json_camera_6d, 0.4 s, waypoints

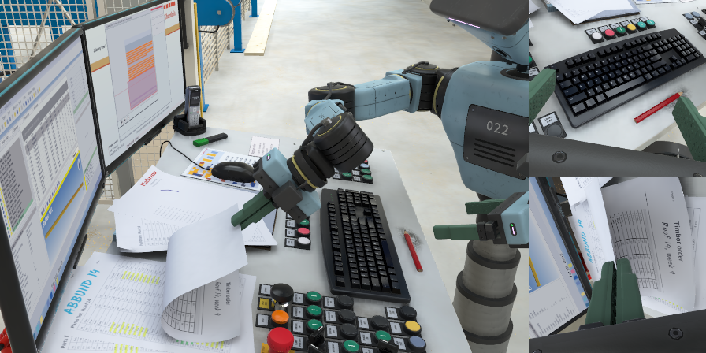R -39 72 865, -76 59 26, 65 68 34, 1. L 316 70 867, -69 10 72, 68 -27 68, 110. Camera 578, -1 -90 -43
{"right": {"position": [-0.039, 0.072, 0.865], "rotation": [-0.021, -0.432, 0.902, 0.647, 0.682, 0.342], "gripper": 0.001}, "left": {"position": [0.316, 0.070, 0.867], "rotation": [-0.263, -0.958, -0.118, 0.677, -0.270, 0.684], "gripper": 0.110}}

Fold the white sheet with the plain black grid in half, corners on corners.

{"right": {"position": [-0.040, 0.120, 0.883], "rotation": [-0.057, -0.441, 0.896, 0.664, 0.654, 0.363], "gripper": 0.000}, "left": {"position": [0.316, 0.069, 0.867], "rotation": [-0.262, -0.958, -0.118, 0.678, -0.270, 0.684], "gripper": 0.110}}
